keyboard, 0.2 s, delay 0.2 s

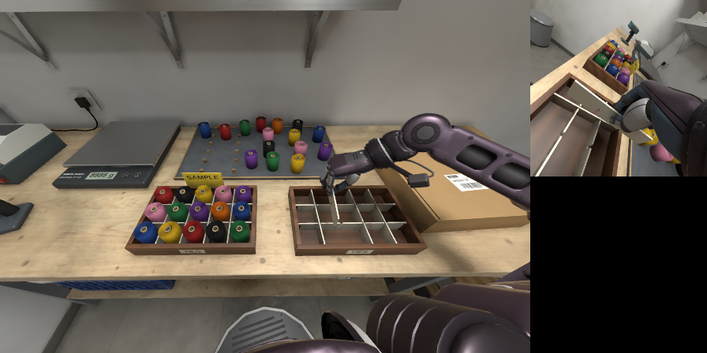R 164 342 272, -10 100 1, -99 -10 13, 0, tips 12 34 103, 20 43 106, 5 44 104, -9 36 47, -19 35 43. Base. Camera 461, 0 73 68, 100 0 0

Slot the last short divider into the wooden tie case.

> d6 f11 s4 q2
